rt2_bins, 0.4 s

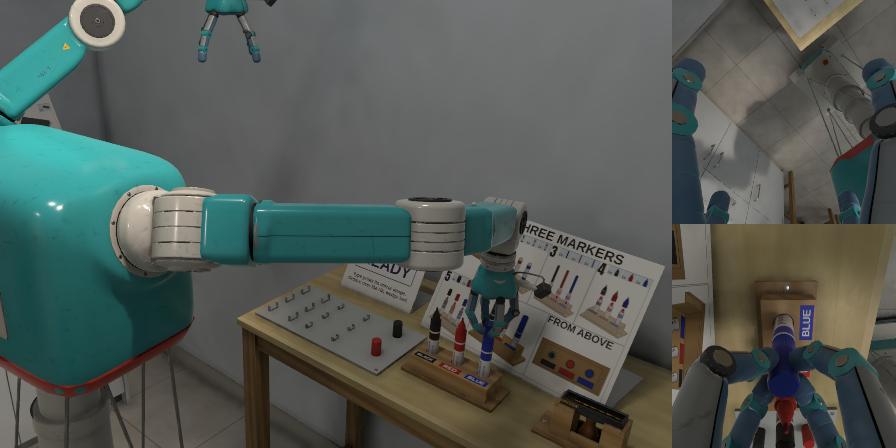R 504 -546 142, -2 -3 -100, -62 78 -1, 14, tips 0 -14 122, 14 0 122, 0 13 122, -13 0 122. L 476 50 578, 0 0 -100, 0 -100 0, 126, tips 0 73 123, 73 0 123, 0 -73 123, -73 0 123. Base. Camera -488 -851 751, 77 51 -38, 56 -83 3

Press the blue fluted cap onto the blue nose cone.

0 129 128 129 128 128 128 254 128 128 128 128 128 128 128 128 128 128 128 128 128 128 128 128 128 128 0 128 128 128 128 128 128 128 128 128 128 128 128 128 128 128
